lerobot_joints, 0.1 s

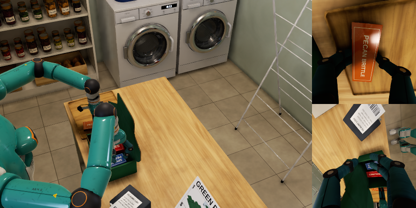R joints 88 63 -52 107 92 -102 -101, 462 -194 1074, 13 -1 -99, -95 28 -13, 25, tips 0 -22 145, 12 21 146, -12 20 146. L joints 70 58 -62 97 80 -87 -47, 478 225 871, -1 0 -100, 17 99 -1, 51, tips 0 34 145, 12 -33 146, -12 -33 146. Torso joints 478. Base. Camera 249 -999 2044, 31 69 -65, 91 -41 0
{"right_j1.pos": 87.9, "right_j2.pos": 62.9, "right_j3.pos": -52.1, "right_j4.pos": 106.9, "right_j5.pos": 92.1, "right_j6.pos": -102.5, "right_j7.pos": -100.8, "right_grip.pos": 20, "right_thumb_x.pos": 0.0, "right_thumb_y.pos": -21.9, "right_thumb_z.pos": 145.1, "right_index_x.pos": 11.5, "right_index_y.pos": 21.0, "right_index_z.pos": 146.2, "right_middle_x.pos": -11.5, "right_middle_y.pos": 20.4, "right_middle_z.pos": 146.2, "left_j1.pos": 70.4, "left_j2.pos": 58.0, "left_j3.pos": -62.3, "left_j4.pos": 97.0, "left_j5.pos": 80.4, "left_j6.pos": -86.6, "left_j7.pos": -47.1, "left_grip.pos": 40, "left_thumb_x.pos": 0.0, "left_thumb_y.pos": 34.5, "left_thumb_z.pos": 145.4, "left_index_x.pos": 11.5, "left_index_y.pos": -32.8, "left_index_z.pos": 146.5, "left_middle_x.pos": -11.5, "left_middle_y.pos": -33.5, "left_middle_z.pos": 146.4, "t1.pos": 478.5, "forward.pos": 0.0, "left.pos": 0.0, "turn_left.pos": 0.0}

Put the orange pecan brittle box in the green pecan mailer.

{"right_j1.pos": 88.0, "right_j2.pos": 62.9, "right_j3.pos": -52.1, "right_j4.pos": 106.9, "right_j5.pos": 92.1, "right_j6.pos": -102.5, "right_j7.pos": -100.8, "right_grip.pos": 20, "right_thumb_x.pos": 0.0, "right_thumb_y.pos": -22.2, "right_thumb_z.pos": 145.2, "right_index_x.pos": 11.5, "right_index_y.pos": 21.3, "right_index_z.pos": 146.3, "right_middle_x.pos": -11.5, "right_middle_y.pos": 20.8, "right_middle_z.pos": 146.3, "left_j1.pos": 70.6, "left_j2.pos": 58.1, "left_j3.pos": -62.3, "left_j4.pos": 97.1, "left_j5.pos": 80.5, "left_j6.pos": -86.9, "left_j7.pos": -46.9, "left_grip.pos": 28, "left_thumb_x.pos": 0.0, "left_thumb_y.pos": 11.6, "left_thumb_z.pos": 138.6, "left_index_x.pos": 11.5, "left_index_y.pos": -15.3, "left_index_z.pos": 142.6, "left_middle_x.pos": -11.5, "left_middle_y.pos": -16.1, "left_middle_z.pos": 142.5, "t1.pos": 478.4, "forward.pos": -0.1, "left.pos": 0.1, "turn_left.pos": 0.0}
